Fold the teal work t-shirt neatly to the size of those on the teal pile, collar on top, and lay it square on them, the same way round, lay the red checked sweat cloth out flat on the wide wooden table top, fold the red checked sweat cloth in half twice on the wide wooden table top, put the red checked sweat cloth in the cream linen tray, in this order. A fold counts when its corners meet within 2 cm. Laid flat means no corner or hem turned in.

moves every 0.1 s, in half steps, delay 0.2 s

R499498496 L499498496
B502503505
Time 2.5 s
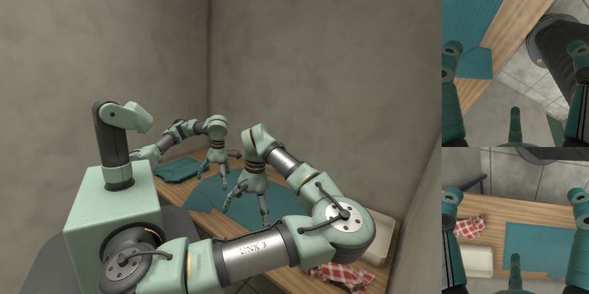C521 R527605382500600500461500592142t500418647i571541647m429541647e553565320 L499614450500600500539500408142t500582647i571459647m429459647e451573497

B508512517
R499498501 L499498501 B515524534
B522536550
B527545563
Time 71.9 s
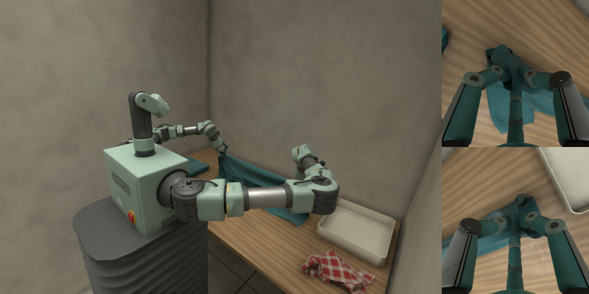C521 R606632465533586540481547414003t500488644i508503642m492504643e572582372 L506636571539586533586453520004t500512644i508495642m492496643e414593539

R463536461506500503500 L464534465499500493500
R463536461506500503500 L463532464499500493500
R463536461507500502500 L463532461499500493500
R463536461507500502500 L461530462499500493500
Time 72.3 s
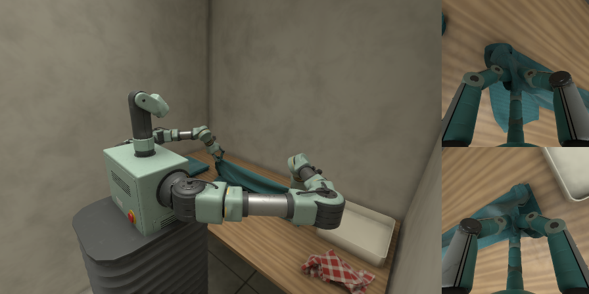C521 R600639458532585543480550416003t500488644i508503642m492504643e571587363 L501643566542585532584450521004t500512644i508495642m492496643e406597539

R463536461507500502500 L460530461497500494500
R463536461506500503500 L460530461499500493500
R463536461506500503500 L461532459497500494500
R464536462507502502500e491512464 L463532461499500493500
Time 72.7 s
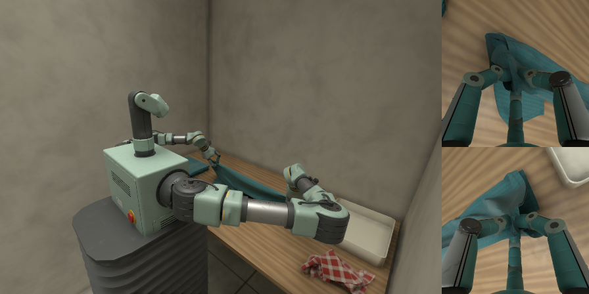C521 R593645452531583546480553418003t500488644i508503642m492504643e570591355 L495649560546583532582447521004t500512644i508495642m492496643e397602539

R463538464507500502500e490516463 L464532462499500493500
R464540462507500502500e490514466 L464534465499500493500
R464540462506500503500e488520464 L464534465497500494500
R464538462507500502500 L464534465497500494500
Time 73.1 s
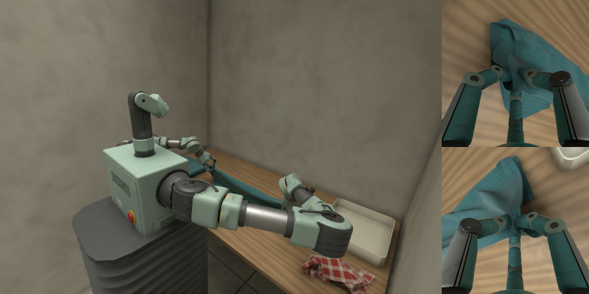C521 R588652446531582549479556420003t500488644i508503642m492504643e568594348 L489654553549582531580444521004t500512644i508495642m492496643e389605537

R464540462507500502500 L464534465499500493500
R466540464507500502500 L466536464499500493500
R466540464506500503500 L467536465499500493500
R468538467506500503500 L470534468497500494500
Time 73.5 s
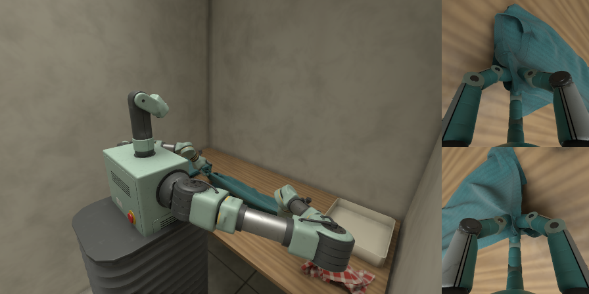C521 R582659440530580552478559422003t500488644i508503642m492504643e566597341 L483660548552580530578441522004t500512644i508495642m492496643e382609535

R470534468506500503500 L471532472497498494500
R474530472506500500500 L474528475
R477526475 L477524478499500496500
R481522480503500500500 L481518480499500496500
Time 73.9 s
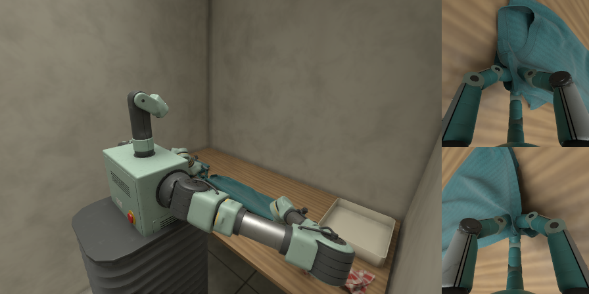C521 R576666435529579555477561424003t500488644i508503642m492504643e563600335 L478667543554578529576439523004t500512644i508495642m492496643e376612533

R482516484 L485514484
R488512487503502503500 L489510488500500497500
L493506493
hold
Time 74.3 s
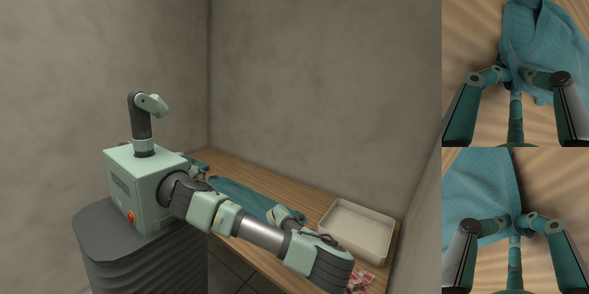C521 R573670432529578556477563425003t500488644i508503642m492504643e561601332 L475671539556578529574437524004t500512644i508495642m492496643e373613531

hold
hold
hold
hold
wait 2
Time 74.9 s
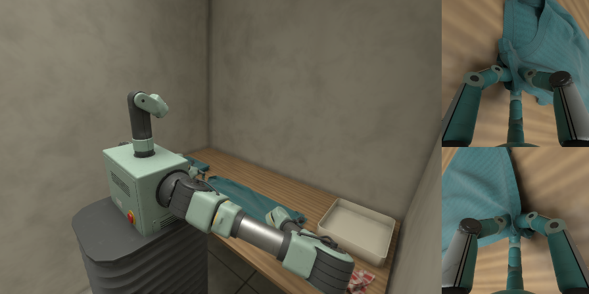C521 R572671431528577557476563426003t500488644i508502642m492504643e561601331 L474672539557577529574437524004t500512644i508495642m492496643e372614530

R497496497 L496496496
R494494494500498500500 L492494494497500500500
R492492491499498501500 L488492490
R490492490498498504500 L485492487496502501500
R489492488 L482492484496502501500
R489494488498498507500 L482494484493502501500
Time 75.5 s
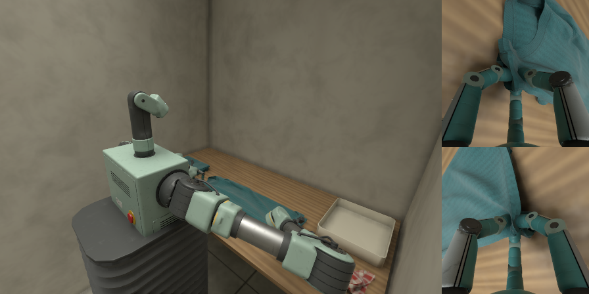C521 R571671430528578557477563426003t500488644i508502642m492503643e561601331 L473671538557577528574437524004t500512644i508495642m492496643e371613530

R489496488498498507500 L482494484493502501500
R489498488498498507500 L482498484493502501500
R489500488498498507500 L482500484494502503500
R489502488497498506500 L482502484494502503500
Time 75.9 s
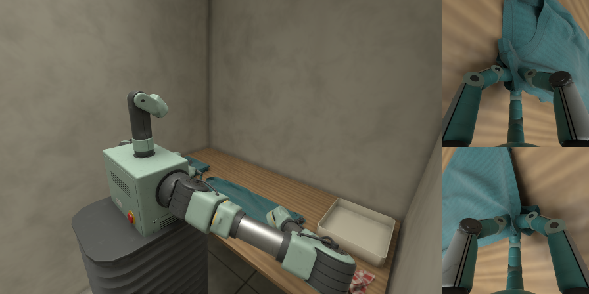C521 R570670428524579556475561425003t500488644i508502642m492504643e560600329 L470670535556579525575439526004t500512644i508495642m492496643e369612530

R489504488497498506500 L482504484494502503500
R490504490497500506500 L483506485493502501500
R492504491 L486506488
R493504493500500503500 L490504493496500501500
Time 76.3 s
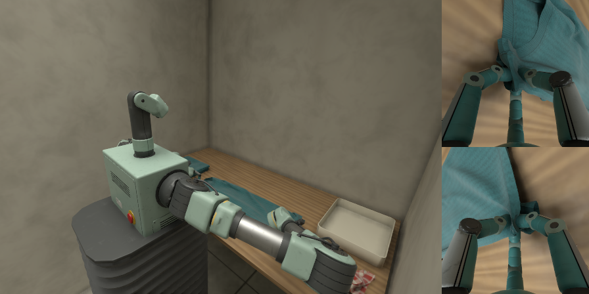C521 R568671427521581555473559424003t500488644i508502642m492504643e560599328 L467671533555581522576441527004t500512644i508495642m492496643e366611529

hold
hold
hold
hold
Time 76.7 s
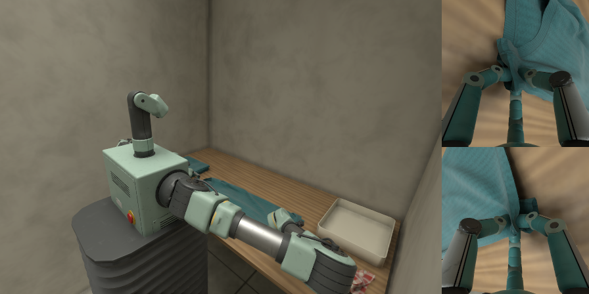C521 R567672426519581555472558424003t500488644i508502642m492504643e559599328 L466672531555581519576442528004t500512644i508495642m492496643e365610529

hold
hold
L500498497
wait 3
R499490499 L499490499
R500482500 L499484499
R501470501497500500500 L500474500
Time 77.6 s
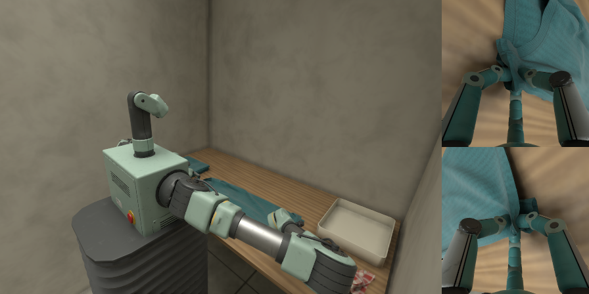C521 R567672426519581555472558424003t500488644i508502642m492504643e559599328 L466672531555582519576442528004t500512644i508495642m492496643e366611529

R503462503 L500468503501500501500
R504450504 L501460504
R506444506497500500500 L504452504501502504500
R507436510 L506446506
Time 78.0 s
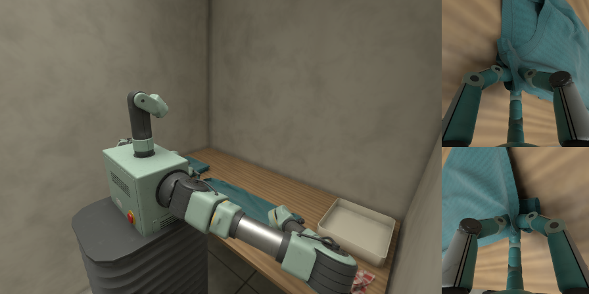C521 R568669426519582554473558423003t500488644i508502642m492504643e559598327 L466669531554582520577442528004t500512644i508495642m492496643e365609529

R510432513496498498500 L510440507501500504500
R512430516 L511440512
R515430516496498498500e512476522 L512440513501500504500
R518430519496500498500 L514442515
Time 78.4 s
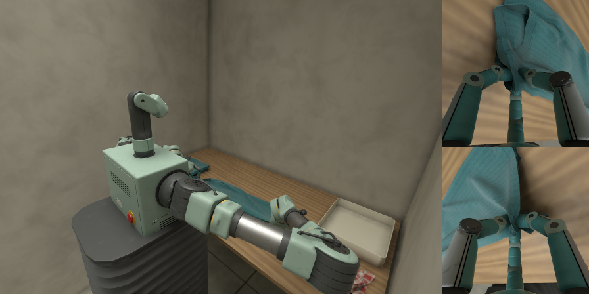C521 R569659428519582553473557422003t500488644i508502642m492504643e560595328 L467661533553583520578444527004t500512644i508495642m492496643e367606530

R519432520496500498500 L515442516501502504500
R521434522496500498500 L517442517
R522436523 L518444519501500504500
R525436526497500497500 L521444522501500504500
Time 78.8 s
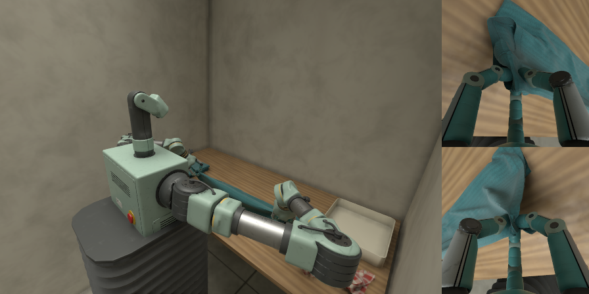C521 R572648431520584551474555421003t500488644i508502642m492503643e562591331 L470652535551584520579445527004t500512644i508495642m492496643e370603532

R526436528497500497500 L522446523
R527438532496500498500 L523446525503500503500
R530440532496500498500 L525448526503500503500
R530444532 L525450526
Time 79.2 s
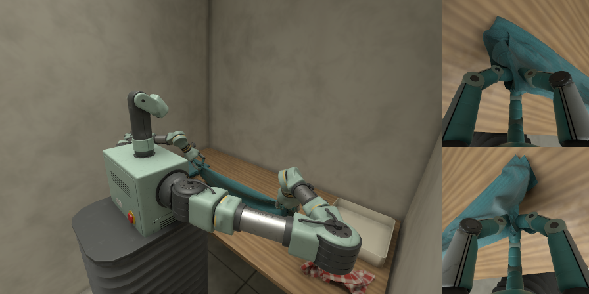C521 R576638435520584550474553419003t500488644i508503642m492503643e564589335 L474643539549585521581447526004t500512644i508495642m492496643e375600535

R529448530497500497500 L525454526501500504500
R526454528497500497500 L522460523
R523462525 L519466520
R518472519m526487480 L515474516501500501500e524480508
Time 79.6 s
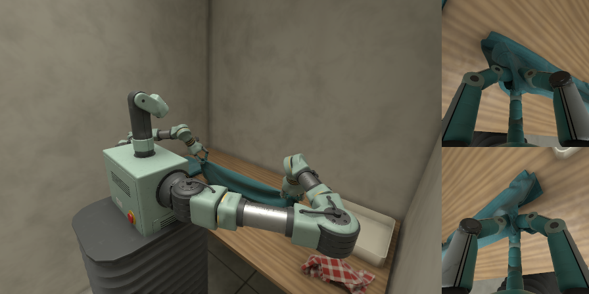C521 R582628441521585548475552418003t500488644i508503642m492503643e567585342 L478635543548585521582448526004t500512644i508495642m492496643e381597537

R514478515499500499500e506486524 L511480512e517482506
L506486506e514492503
R503490503 Le507498502
Rt500521487
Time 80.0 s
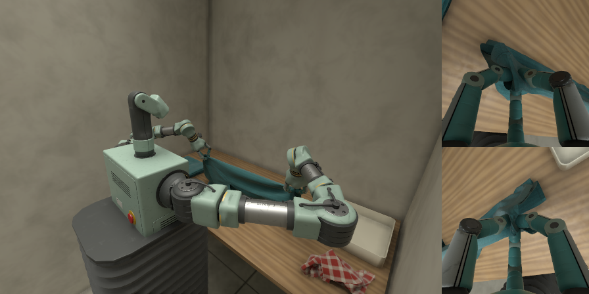C521 R586623444521586547475551418003t500488644i508502642m492503643e568583347 L481631546546586522582449526004t500512644i508495642m492496643e385594538

hold
hold
hold
hold
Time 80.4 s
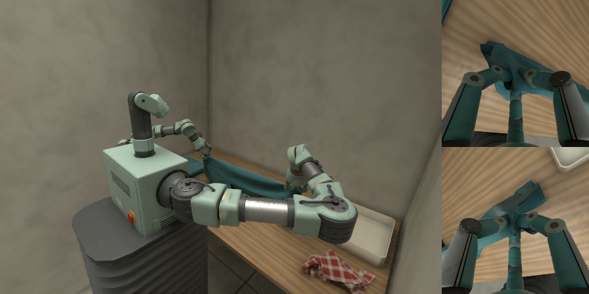C521 R586623445522586546476551417003t500489644i508503643m492504643e568582348 L482630547546586522582449525004t500512644i508495642m492496643e385593538

hold
Rm526486479
hold
hold
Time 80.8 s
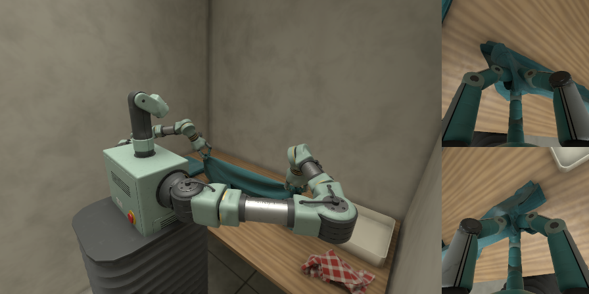C521 R586623445522586546476551417003t500489644i508503643m492504643e568582348 L482630547546586522582449525004t500512644i508495642m492496643e385593538

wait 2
R494500494 L493498496
R490502490501500501500 L489500491
R483506483 L483502485
R479508478 L479504478499500499500
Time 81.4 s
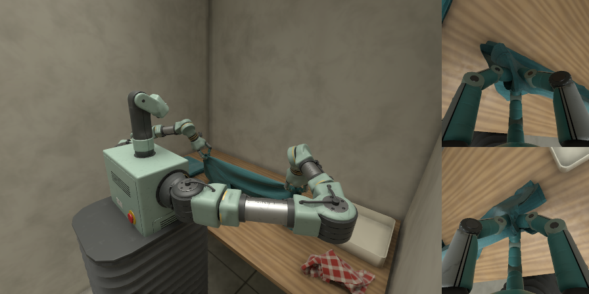C521 R586623445522586546476551417003t500489644i508503643m492504643e568582348 L482630547546586522582449525004t500512644i508495642m492496643e385593538

R474512472501500501500 L474506472
R471514470 L470508468497500497500
R466520464503500503500 L466512464
R463524461503500503500 L463514461497502497500
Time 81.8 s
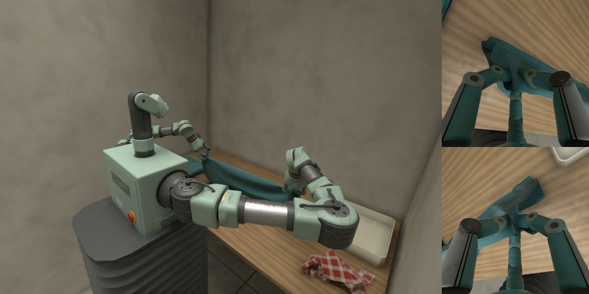C521 R583625442521586547475551418003t500489644i508503643m492504643e567583344 L479631544547586521582449526004t500512644i508495642m492496643e382594537

R461528459503500503500 L461518459497502497500
R461530459503500503500 L460520461497500497500
R461534462503500503500 L461526462497500497500
R464536462503500503500 L464530465497500497500
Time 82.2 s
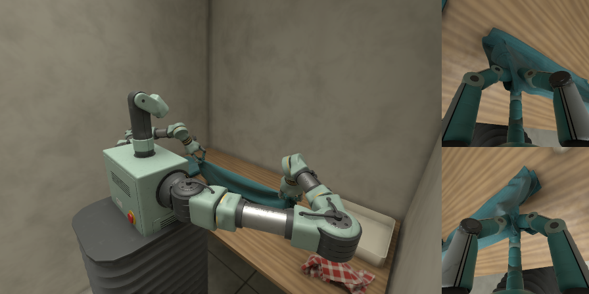C521 R577629436520585548474552418003t500489644i508503643m492504643e565585338 L473633538548585520581448526004t500512644i508495642m492496643e376595536

R467540465503500503500 L465534467497500497500
R468542467503500503500 L468536467497500497500
R471546470503500503500 L470540468497500497500
R471548470503500503500 L471542470497500497500
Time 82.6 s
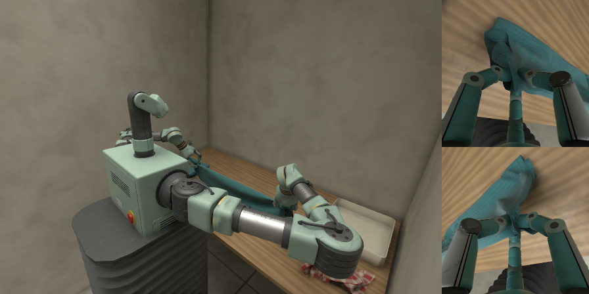C521 R571635430519585549474553419003t500489644i508503643m492504643e562588331 L467639532549585519581447527004t500512644i508495642m492496643e369596533

R472550471503500503500 L471544472497500497500
R472550471503500503500 L471546472497500497500
R474552472503500503500 L471548472497500497500
R474552472503500503500 L472548471497500497500
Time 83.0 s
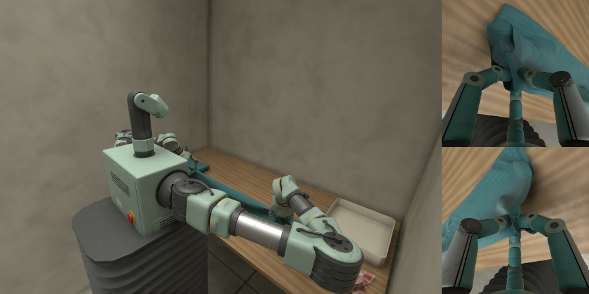C521 R567643425517584551473554420003t500489644i508503643m492504643e559590325 L462646527551584518580446528004t500512644i508495642m492496643e363598530

R474552472503500503500 L474548472497500497500
R474550472503500503500 L474546472496500496500
R472550471503500503500 L472546474
R472550471503498503500 L471546472497500497500
